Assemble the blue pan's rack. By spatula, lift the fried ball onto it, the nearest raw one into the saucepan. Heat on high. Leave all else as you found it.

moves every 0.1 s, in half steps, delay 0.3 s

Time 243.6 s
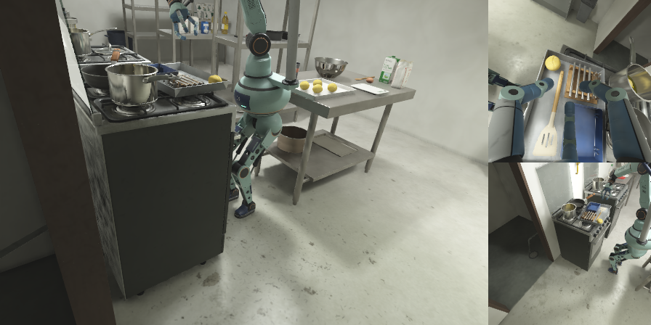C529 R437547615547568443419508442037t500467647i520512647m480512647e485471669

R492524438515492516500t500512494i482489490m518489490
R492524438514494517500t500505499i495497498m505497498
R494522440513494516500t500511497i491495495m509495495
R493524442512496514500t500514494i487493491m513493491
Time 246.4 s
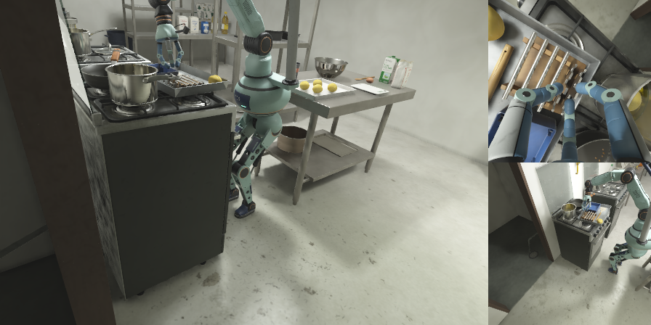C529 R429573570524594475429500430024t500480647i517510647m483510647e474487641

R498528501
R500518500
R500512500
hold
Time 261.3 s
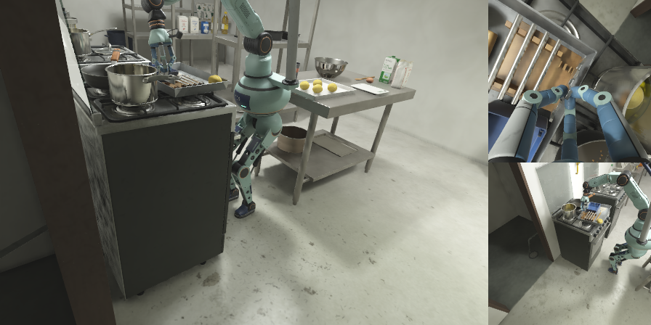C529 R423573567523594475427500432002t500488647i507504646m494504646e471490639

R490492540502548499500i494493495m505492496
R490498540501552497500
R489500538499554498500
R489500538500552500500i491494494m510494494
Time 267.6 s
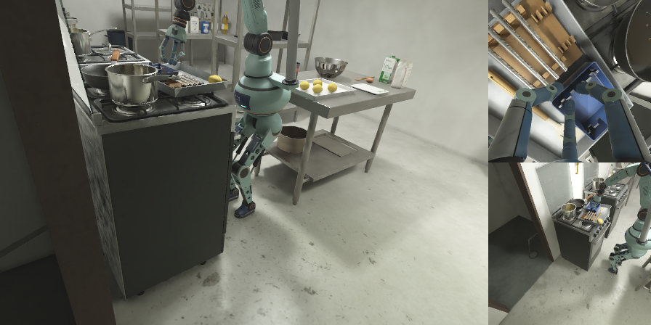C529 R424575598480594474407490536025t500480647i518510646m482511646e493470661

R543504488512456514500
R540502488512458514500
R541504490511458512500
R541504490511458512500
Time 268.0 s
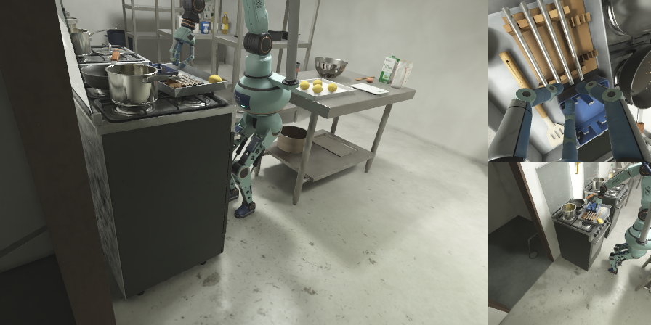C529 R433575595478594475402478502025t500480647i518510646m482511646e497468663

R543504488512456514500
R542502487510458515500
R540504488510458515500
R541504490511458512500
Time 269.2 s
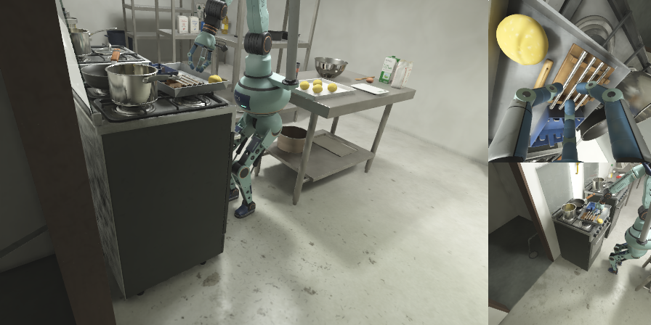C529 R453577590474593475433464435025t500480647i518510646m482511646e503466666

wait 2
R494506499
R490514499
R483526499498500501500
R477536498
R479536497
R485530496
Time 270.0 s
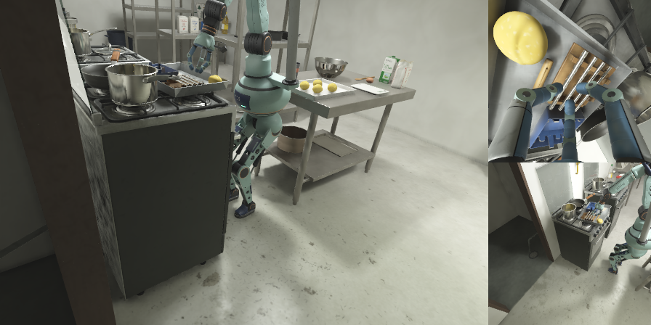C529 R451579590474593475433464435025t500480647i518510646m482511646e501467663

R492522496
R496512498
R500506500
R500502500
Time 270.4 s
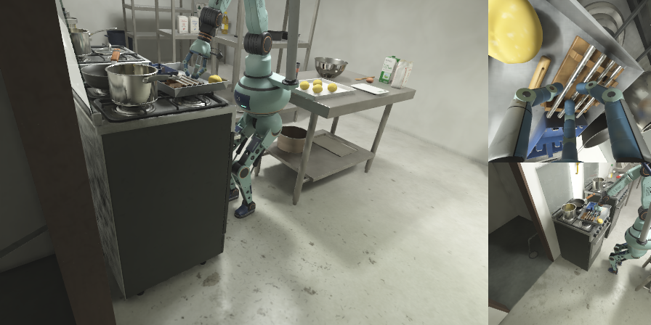C529 R447586589474593475433464435025t500480647i518510646m482511646e498469658

hold
Rt500506499i496498500m504498500
hold
Rt500505500i496498500m504497500
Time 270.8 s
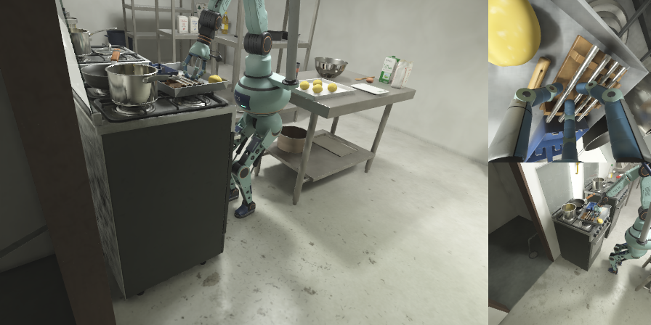C529 R447587589474593475433464435025t500480647i518510646m482511646e497470658

Rt500499500i496498500m504497500
Rt500499500i496497500m504497500
Ri496497500m504497500
Ri495497500m505497500
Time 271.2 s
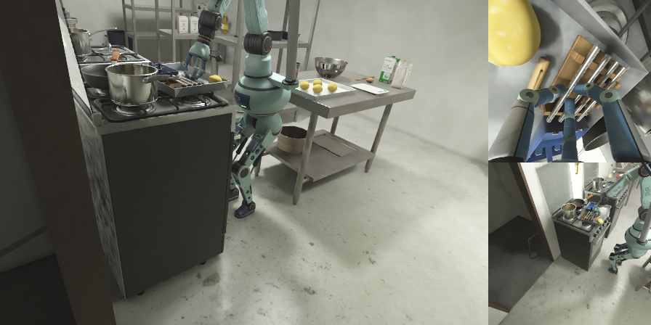C529 R447587589474593475433464435016t500484647i514508647m486508647e497470658

Ri500500499m505497500
Ri501500499m505496499
Rm506496499
Rt500504498i495496498m505496497
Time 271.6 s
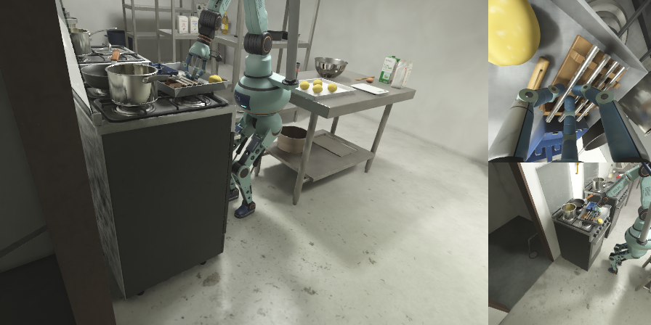C529 R447587589474593475433464435011t500482647i510506647m490506647e497470658

Rt500508497i490494496m508494494
Rt500510496i488493494m510493492
Ri491494495m509493493
Ri491494495
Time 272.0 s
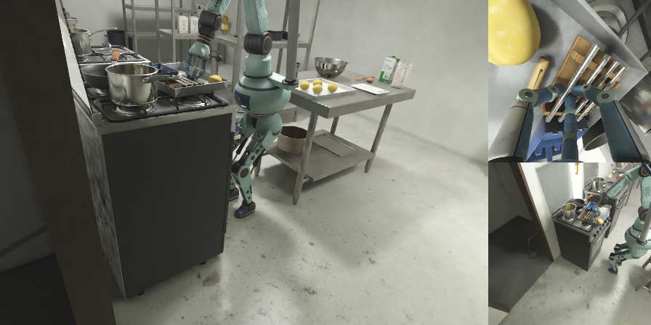C529 R447587589474593475433464435008t500482647i509505646m494505647e497470658

hold
hold
R500492500
R498480501
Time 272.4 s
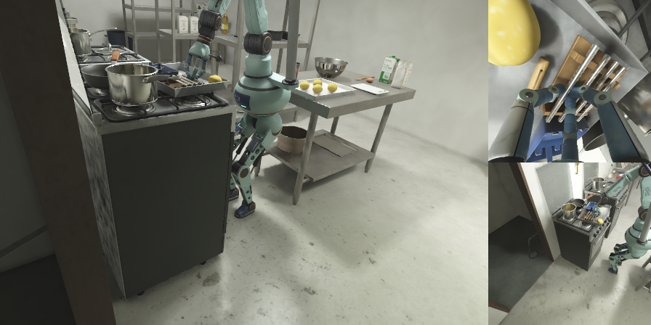C529 R447587589474593475433464435005t500483647i507504645m495505646e497470658

R493460507
R483446514
R459446522498498501500
R436458526497500502500
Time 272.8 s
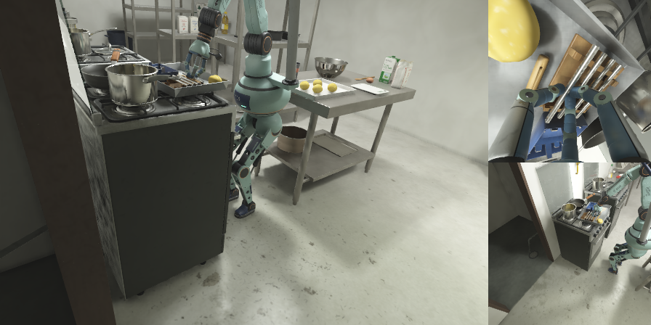C529 R446583589474593475433464435005t500483647i507504645m495504646e499468661

R415476523496500505500
R403492521497500507500
R398502520496502505500
R393504520496502505500
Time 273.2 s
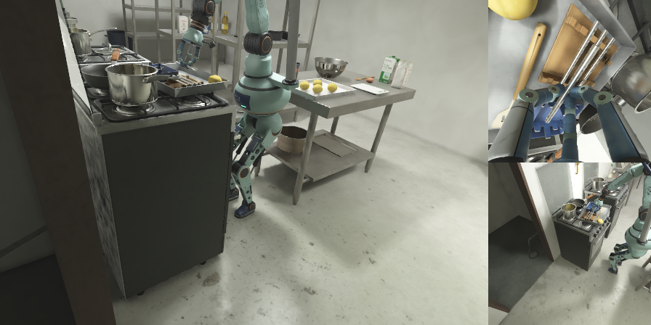C529 R434574594473592472434461436005t500483647i507504645m495504646e499467664

R396504521496500508500
R405506520496500508500
R416512518
R431516512
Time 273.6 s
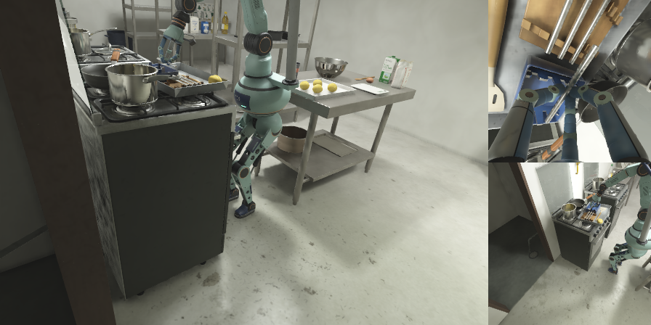C529 R412574598470590470435457437005t500483647i507504645m495504646e490471661

R453516509499502503500
R473512506
R489504502498500501500
hold
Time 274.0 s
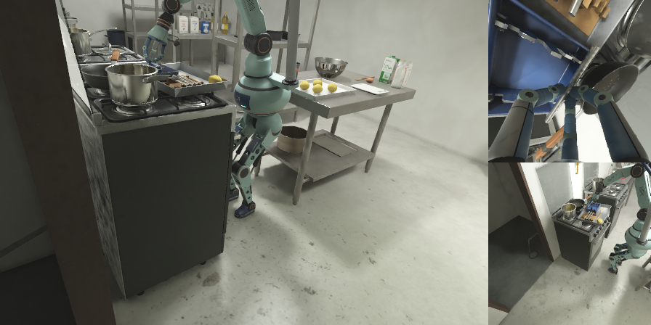C529 R396577601468589468436455438005t500483647i507504645m495504646e481476658

R500500500
hold
hold
hold
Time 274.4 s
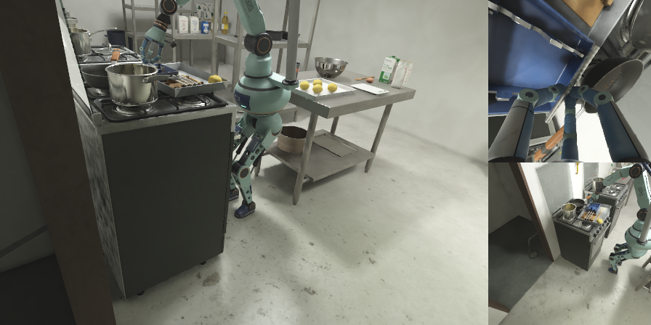C529 R395578602468589468436454438005t500483647i507504645m495504646e480476658

R500500500
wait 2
R500506500
R500514500
R497524499498500501500
R497530499
R499530498498500501500
R499526498
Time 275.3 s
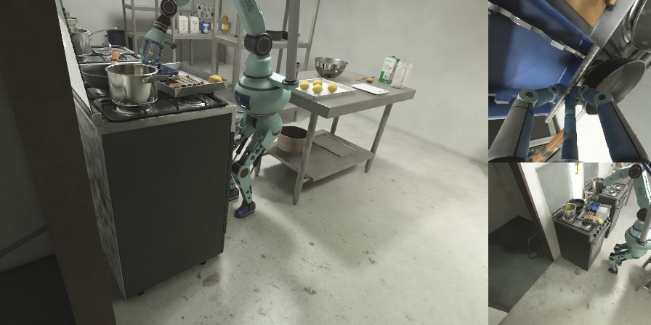C529 R395581601467589467436454438005t500483647i507504645m495504646e478477657

R499518498
R500512500
hold
hold
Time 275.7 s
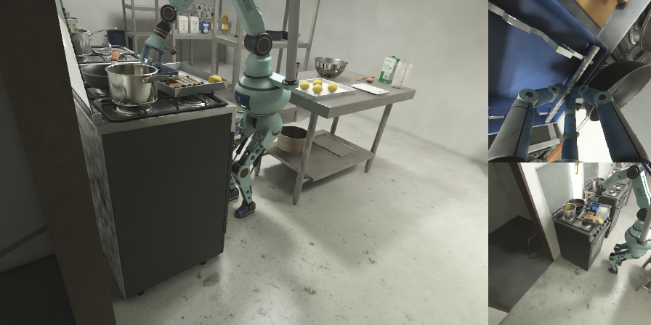C529 R394586601467588467437453439005t500483647i507504645m495504646e476479656

hold
Rt500505498i495497497m505497497
R501498502t500499500i499500500m500499500
Rt500498500i502501500m498501500
R502500503t500496500i504502500m497502500
R502500503t500495500i508504500m491505500
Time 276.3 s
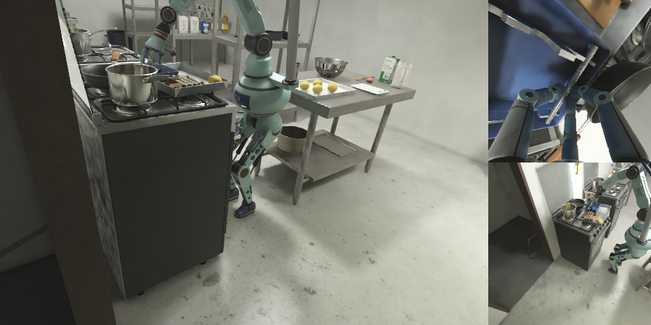C529 R394587601467588467437453439006t500483647i507505646m494505646e476479656

R501498502t500498499m491504500
Rt500502500i506503501
Rt500503500m496501501
Rt500502500m497501501
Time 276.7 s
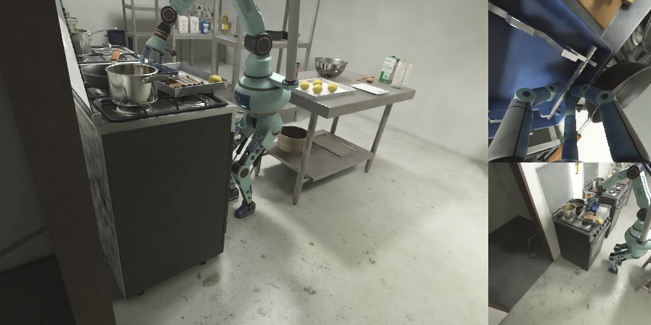C529 R395587602467588467437453439018t500478647i512508646m489508646e476479656

Ri502501501
Rm498502501
R500494500i502502501m498502500
R504484502t500498500i504503501m496503500
R511468502
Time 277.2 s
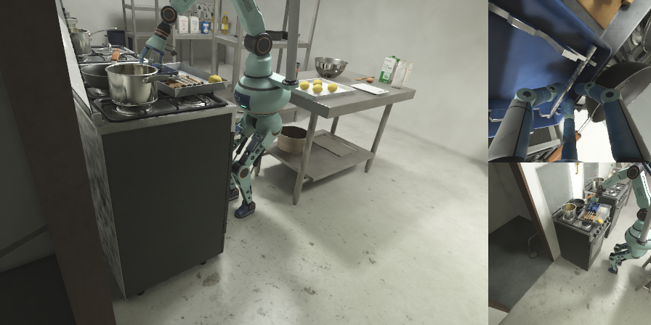C529 R395587602467588467437453439021t500481647i516509646m484509647e476479656

R522454500t500499500i501501500m499501500
R541446492503500498500m501500500
R559448485505500497500
R573462473m501499500
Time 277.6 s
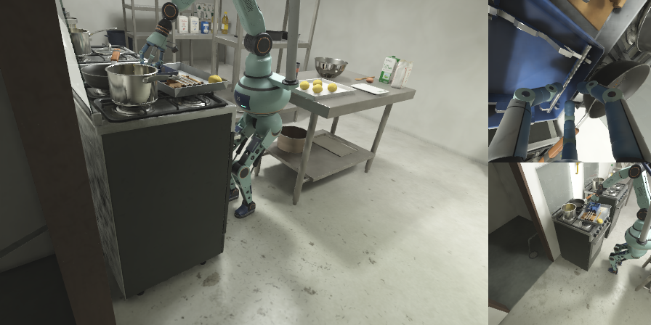C529 R397580602467588467437453439028t500479647i519511647m480511647e480476658

R584480464503500498500
R592498461
R594508461502500496500
R597512465503500493500
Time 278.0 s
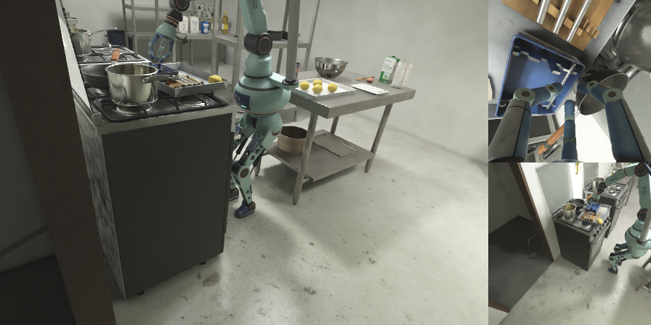C529 R412572597468590469436456437027t500479647i519511647m481511646e491471661

R595516470504500492500
R592516473506498494500
R586516474506498494500
R563512482
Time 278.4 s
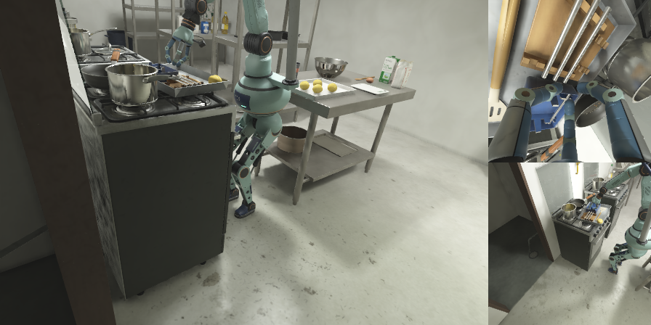C529 R432574589470591472435459436027t500479647i519511647m482510646e498468662

R540508488502500496500
R518504495
R506500498499500498500
hold
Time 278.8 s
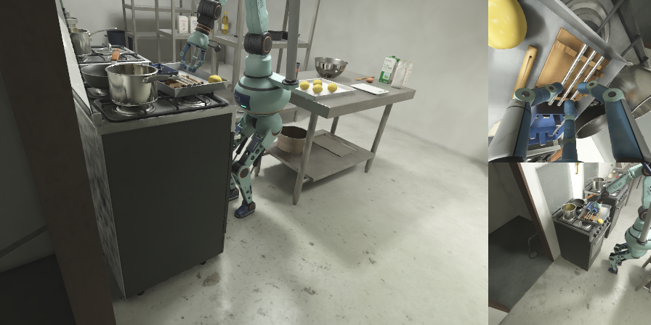C529 R447577585472593475434462435027t500479647i519511647m482510646e500468661

hold
hold
hold
hold
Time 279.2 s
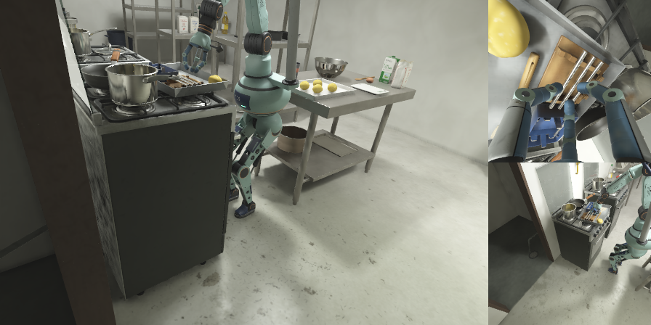C529 R447577585473593474434463435027t500479647i519511647m482510646e500468662

R496508501
R490516499
R483528497
R479536497498500501500
R481536496
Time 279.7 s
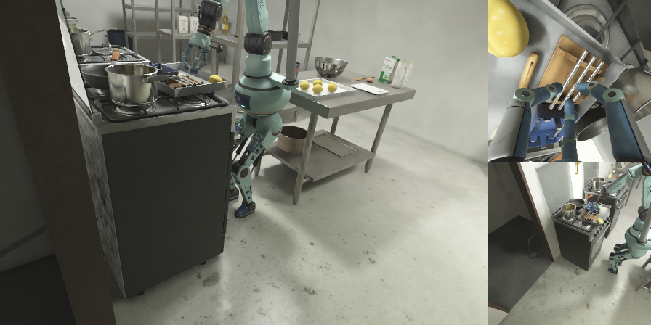C529 R446579585473593474434463435027t500479647i519511647m482510646e500468660

R486530497
R492522496
R496512498
R499504498
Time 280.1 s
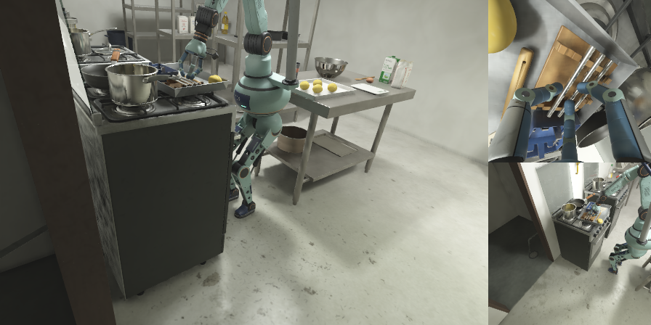C529 R443586584473593474434462435027t500479647i519511647m482510646e495471655

hold
hold
Rt500505500i495498500m504498500
hold
Rt500505500i495498500m504498500
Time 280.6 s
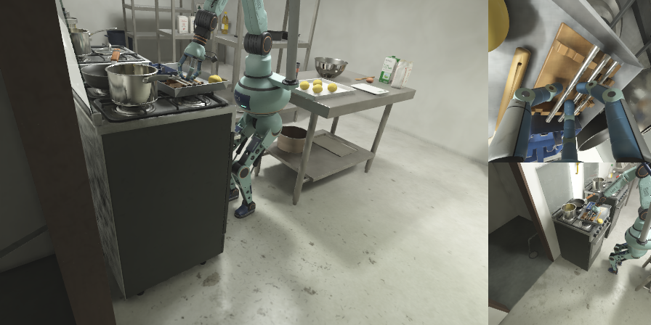C529 R442588584473592473434462435026t500479647i518510647m482510646e495471654

Rt500501500i495497500m504498500
Ri495497500m504498500
Ri495497500m504497500
Ri500499500m505497500
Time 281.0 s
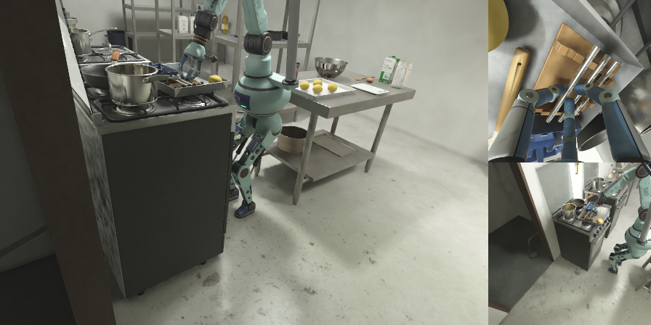C529 R442588584473592473434462435016t500483647i513508647m486508647e495471654

Ri501500499
Rm505497499
Rm506496499
hold
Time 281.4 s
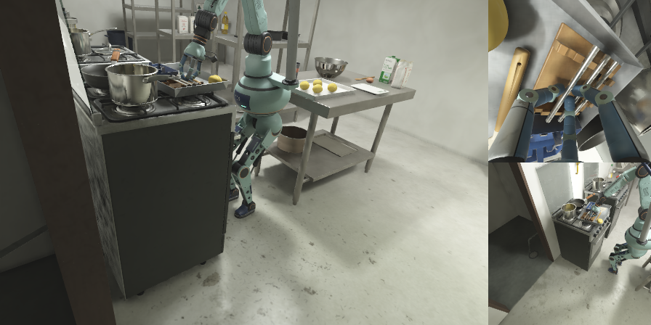C529 R442588584473592473434462435012t500482647i511507647m490506647e495471654

Rt500505498i496498498m504497497
Rt500508496i492495496m506495494
Rt500511495i489494494m509493493
hold
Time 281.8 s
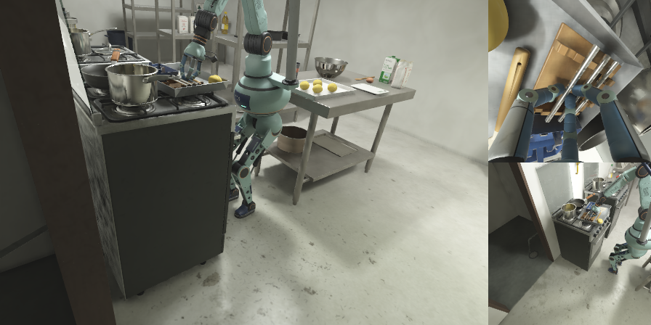C529 R442588584473592473434462435009t500482647i511506646m494505647e495471654

Ri493495496
hold
hold
R500492500
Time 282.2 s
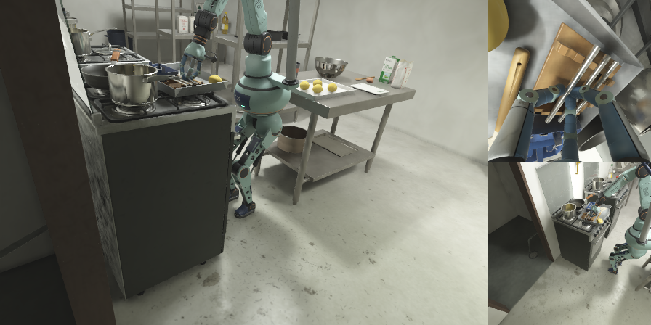C529 R442588584473592473434462435006t500484646i507505645m495505646e495471654

R498482501
R494464506
R486450514
R474448527504500495500
R463456534511500491500
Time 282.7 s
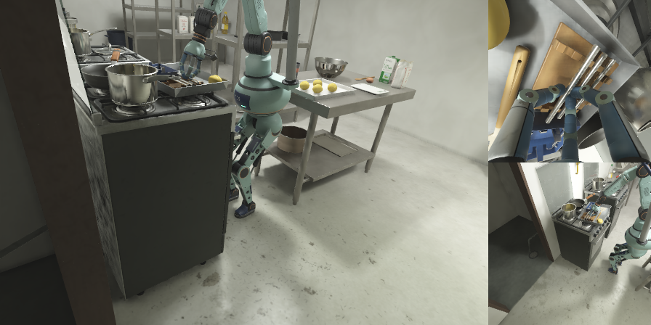C529 R442583584473592473434462435006t500484646i507505645m495505646e496470657

R453472541516500485500
R449490543522500478500
R446500545525500476500
R446502545525500476500
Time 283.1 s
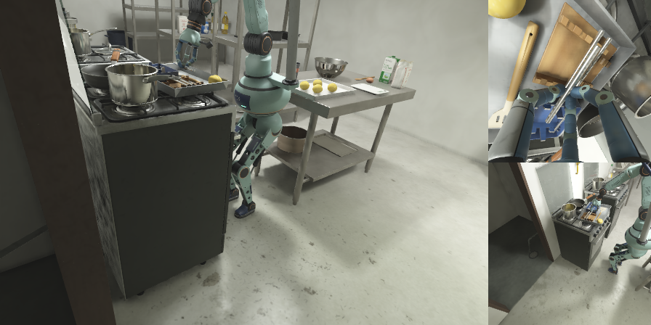C529 R435574592479596479432471433006t500484646i507505645m495505646e496469660

R448504544525500476500
R446504545527500475500
R448506544525500476500
R449510543524500479500
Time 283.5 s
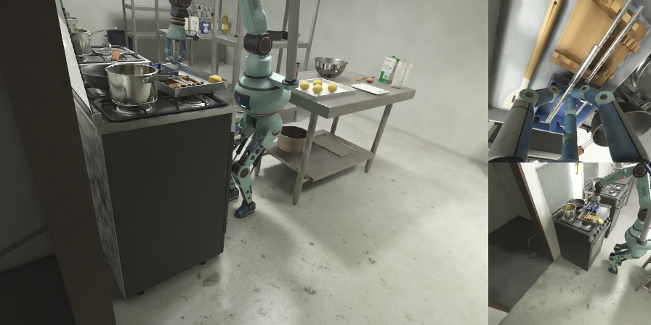C529 R424574602498600497429496430006t500484646i507505645m495505646e485475655

R454516540521500481500
R461520535518500483500
R473516525512500489500
R484512515508500494500
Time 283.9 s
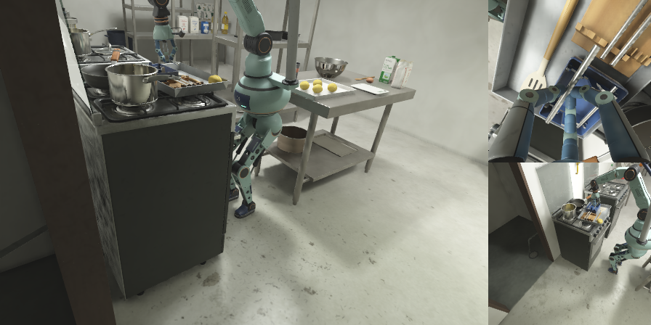C529 R414576612515598514430520431006t500484646i507505645m495505646e472484649

R494506506
hold
R498500501
hold
